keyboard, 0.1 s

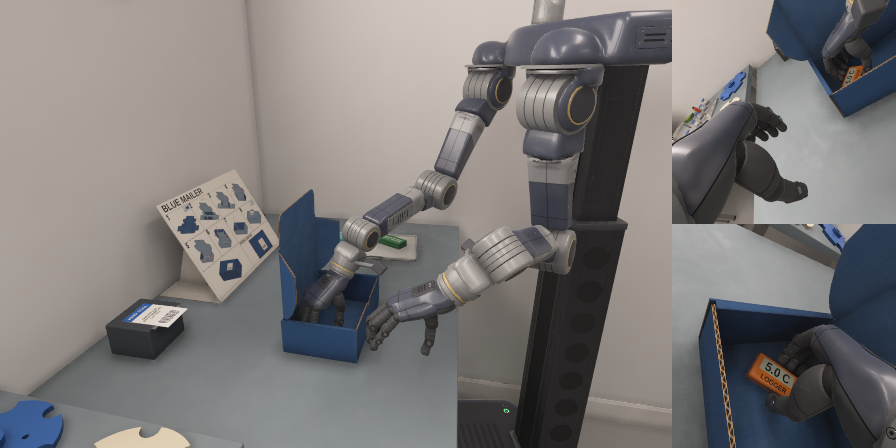R -37 567 833, 0 100 0, -83 0 -56, 40, tips 15 19 125, 21 74 125, 4 74 125, -13 73 122, -27 71 109. L 103 461 640, -17 98 3, 97 18 -18, 72, tips 15 -3 125, 21 -90 126, 4 -91 125, -13 -92 121, -27 -93 108. Base. Camera 1388, -1 35 94, 100 3 0

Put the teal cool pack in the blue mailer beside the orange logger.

R> z7 L> x1
